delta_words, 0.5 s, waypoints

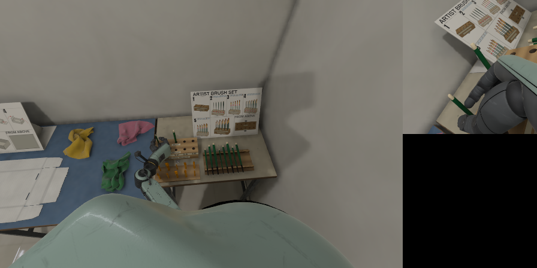R -246 796 526, -43 35 83, 90 9 43, 5, tips 19 39 149, 21 74 150, 8 52 85, -13 48 76. Base. Head 40 54. Camera 1677, 0 81 58, 100 0 0

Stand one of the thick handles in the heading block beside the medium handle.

R right 172 up 36 near 77 tipnear 26 ccw 3 tipright 2 open 1t500500500i500500500m500500504r500500504 B500500500 E499500
